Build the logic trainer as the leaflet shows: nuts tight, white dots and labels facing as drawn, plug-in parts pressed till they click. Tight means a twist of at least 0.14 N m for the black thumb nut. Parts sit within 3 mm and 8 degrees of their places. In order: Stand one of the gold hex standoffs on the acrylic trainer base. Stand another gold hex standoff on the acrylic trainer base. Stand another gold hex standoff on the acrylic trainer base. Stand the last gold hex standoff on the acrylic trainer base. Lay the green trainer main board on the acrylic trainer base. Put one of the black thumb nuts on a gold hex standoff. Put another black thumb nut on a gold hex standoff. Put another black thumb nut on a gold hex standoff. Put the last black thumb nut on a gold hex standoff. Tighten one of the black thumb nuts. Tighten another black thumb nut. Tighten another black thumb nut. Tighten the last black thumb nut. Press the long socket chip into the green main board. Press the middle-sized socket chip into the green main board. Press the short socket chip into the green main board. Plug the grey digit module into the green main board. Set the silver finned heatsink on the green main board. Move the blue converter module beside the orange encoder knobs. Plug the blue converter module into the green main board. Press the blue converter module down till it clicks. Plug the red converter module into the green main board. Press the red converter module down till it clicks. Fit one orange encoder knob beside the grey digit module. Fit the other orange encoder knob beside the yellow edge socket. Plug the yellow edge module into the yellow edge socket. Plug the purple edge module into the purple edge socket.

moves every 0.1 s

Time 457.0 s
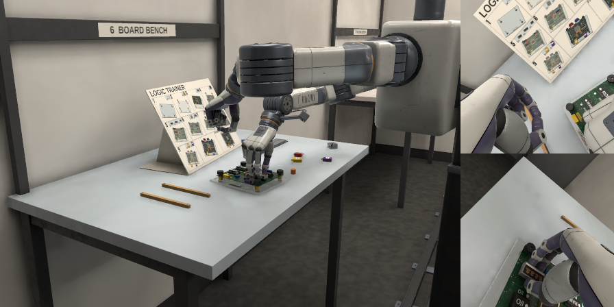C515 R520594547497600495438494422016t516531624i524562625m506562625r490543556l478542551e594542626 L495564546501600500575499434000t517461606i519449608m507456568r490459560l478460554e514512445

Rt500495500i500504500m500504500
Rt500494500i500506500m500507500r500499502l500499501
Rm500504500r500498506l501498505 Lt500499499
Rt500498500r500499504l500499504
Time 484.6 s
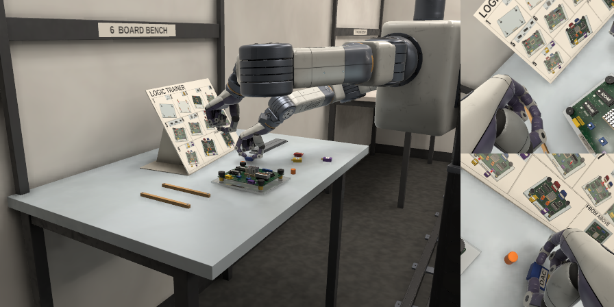C515 R515601608497600502414497551011t518528607i519564608m506545563r490543556l478542551e608543640 L495564546501600499575499434000t517460606i519449608m507456568r490459560l478460554e514512445

hold
R500500500
hold
R500501500
R500503500
R500504500
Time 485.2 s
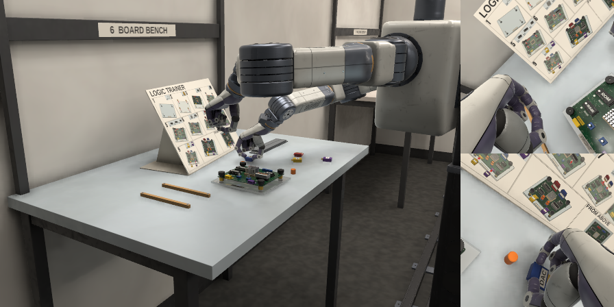C515 R515601608497600502414497551011t518528607i519564608m506545563r490543556l478542551e608543640 L495564546501600499575499434000t517460606i519449608m507456568r490459560l478460554e514512445

R500505500
R500505500
R500505500
R500504500
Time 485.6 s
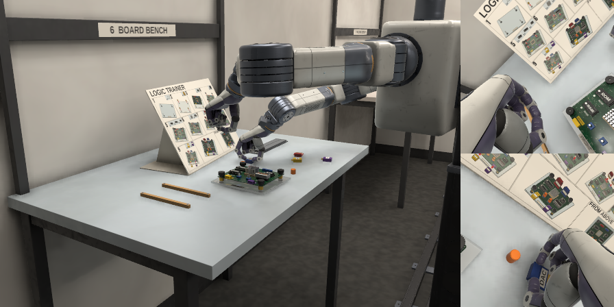C515 R515603608497600502414497551011t518528607i519564608m506545563r490543556l478542551e608545639 L495564546501600499575499434000t517460606i519449608m507456568r490459560l478460554e514512445

hold
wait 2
R500501500
R500500500t501509496i501490495
R500498500t500503499i500496499
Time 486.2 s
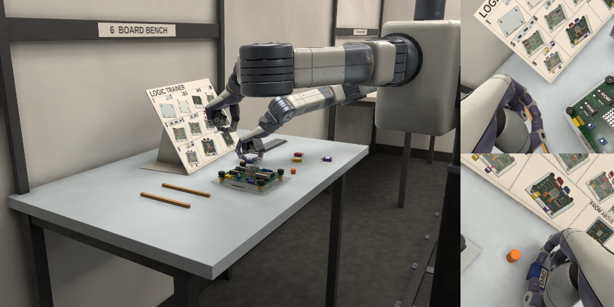C515 R515603608497600502414497551011t518528607i519564608m506545563r490543556l478542551e608545639 L495564546501600499575499434000t517460606i519449608m507456568r490459560l478460554e514512445

Rt500499500i500501500
R500498500t499497500i500503500
Rt499494500i500506500
Rt499494500i499508499m500499505r500499502l501498502
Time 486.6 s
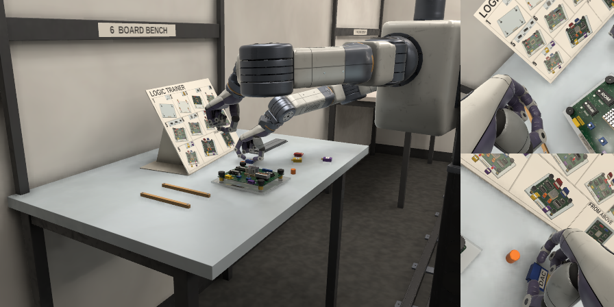C515 R515602608497600502414497551018t517523607i519568609m506545563r490543556l478542551e608544639 L495564546501600499575499434000t517460606i519449608m507456568r490459560l478460554e514512445

Rt499497499i498505499m500498507r500498506l500499503
Rm500498508r500499504l501498505
Rm500500506l500499503
Rm500501504r500500502l501498503
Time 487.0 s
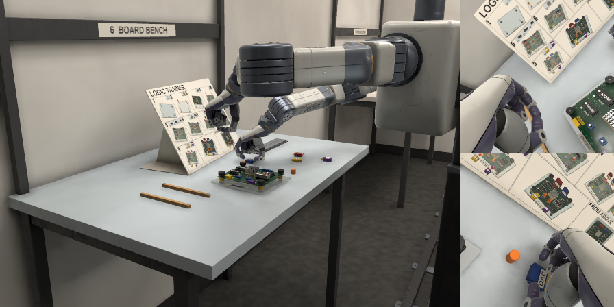C515 R515602608497600502414497551021t516522606i517572608m506543572r490541561l478540556e608544640 L495564546501600500575499434000t517460606i519449608m507456568r490459560l478460554e514512445

R500493500l501499503
R500481500r500500502
R500468500m500500501r500500502e498483507
R500459500r500500502l500500501e497478508
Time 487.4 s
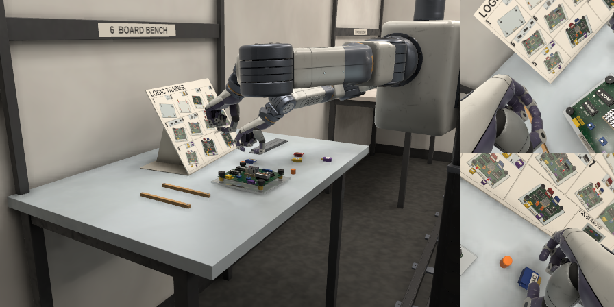C515 R515594608497600502414497551021t516522606i517572608m506544574r490541564l479539558e608541641 L495564546501600499575499434000t517460606i519449608m507456568r490459560l478460554e514512445

R500458500l500500501e497478507
R500465500r500499501e498483505
R500478500r500499501e499489503
R500490500
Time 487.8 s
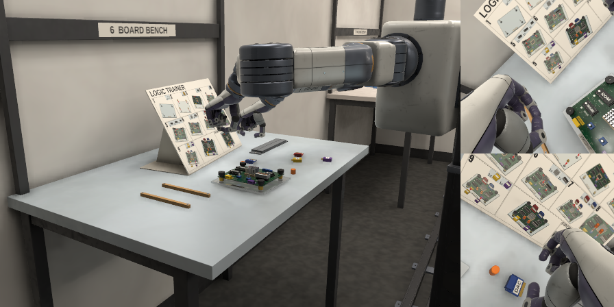C515 R515581608497600502414497551021t516522606i517572608m506544574r490540565l479539559e607534643 L495564546501600500575499434000t517460606i519449608m507456568r490459560l478460554e514512445

Rr500500501
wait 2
Rt504502501i499503502m500500501
Rt526515503i499518508m499499515r500499505l500500502
Rt544534497i501546505m498529545r498509534l500500514
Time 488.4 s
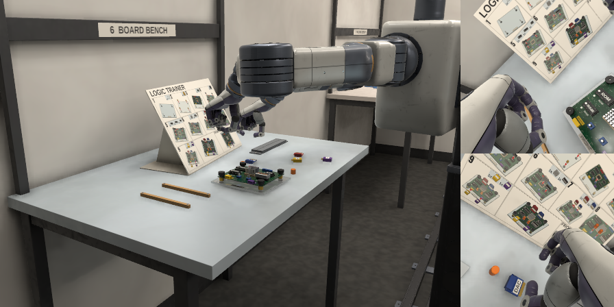C515 R515581608497600502414497551020t525525608i516578611m506542579r490540567l479539560e607534643 L495564546501600499575499434000t517460606i519449608m507456568r490459560l478460554e514511445

Rt545552483i505556494m498582543r493551553l492522540
Rt523559470i508549481m499601513r493595531l481565536
Rt496551469i509526484m500575485r494588500l479577512
Rt489530478i506510491r499549482l488559485
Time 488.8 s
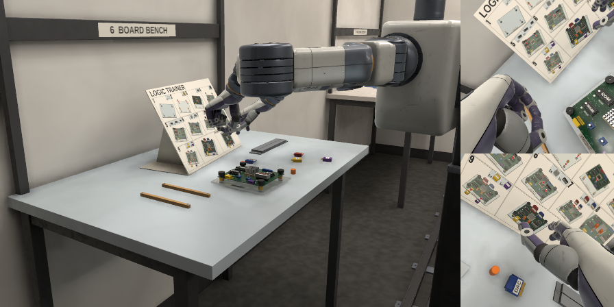C515 R515581608497600502414497551035t569590582i523640600m504641613r482625614l461596603e607534643 L495564546501600499575499434000t517460606i519449608m507456568r490459560l478460554e514511445

Rt495511490i502499502m500506495l497524485
Rt498493505i494477519m500478513r501495504l501506495
Rt493478514i491445530m500430515r502457516l503484511
Rt480465514i492420522m501404481r506414497l511440512
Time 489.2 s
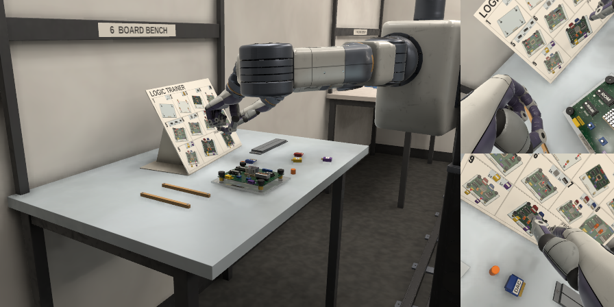C515 R515581608497600502414497551009t559593582i520618618m504618623r483624614l460616592e607534643 L495564546501600500575499434000t517460606i519449608m507456568r490459560l478460554e514511445

Rt469457503i497434508m502426454r507416460l516423482
Rt470464493i500464498m502468455r504451451l513443460
Rt481479493m501494479r502487469l509479462
Rt492491496i500497499m500499494
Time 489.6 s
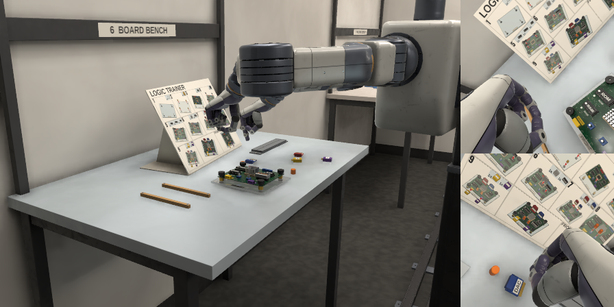C515 R515581608497600502414497551000t525548582i516554626m506544577r490540573l476539565e607534643 L495564546501600500575499434000t517460606i519449608m507456568r490459560l478460554e514511445

Rt496496498i501496499m500500498r500500494l501500495
Ri501496499 Lt500500501i500500502
Ri501496499m500500499 Lt501507508i498489511m499500501r500500501
Ri500497499 Lt500525517i495468518m499500502r500500502l501500501
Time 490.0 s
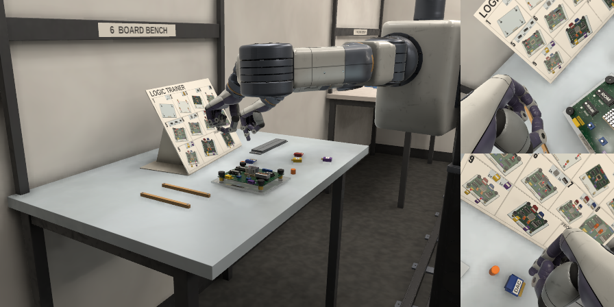C515 R515581608497600502414497551000t521545580i517550625m506544575r490540567l477539560e607534643 L495564546501600499575499434000t517462608i519446612m507456568r490459560l478460554e514511445

Rr500500499 Lt499543516i496453513m500501504r500502503l501501502
Lt498539509i499460503m500500505r500502504l501502503
Lt500525501l500501503
Lt499511498i501492498
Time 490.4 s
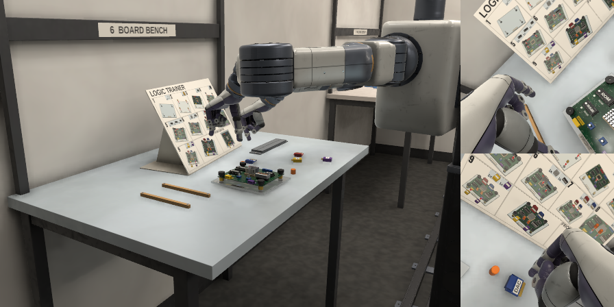C515 R515581608497600502414497551000t521545580i517548624m506544574r490540566l477539560e607534643 L495564546501600499575499434065t516507625i515397624m506457573r490461564l479462558e514511445

Lt499505498r500499501
Lr500499501l500500501
hold
hold
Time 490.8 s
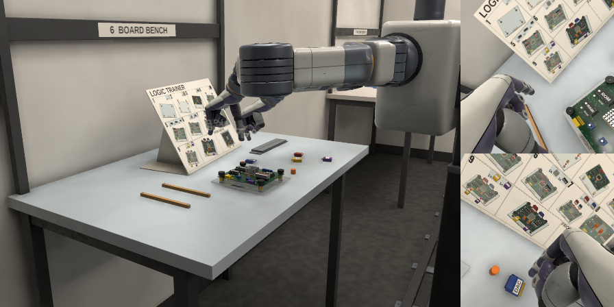C515 R515581608497600502414497551000t521545580i517548624m506544574r490540566l477539560e607534643 L495564546501600499575499434072t515512623i515394624m506456574r490460566l479461559e514511445

hold
hold
R508498506 L504503509501500499500t500482502i500518502
R518496512 L508507519502500498500
R531494520500501500500 L512511532506499495500t500484501i500515501
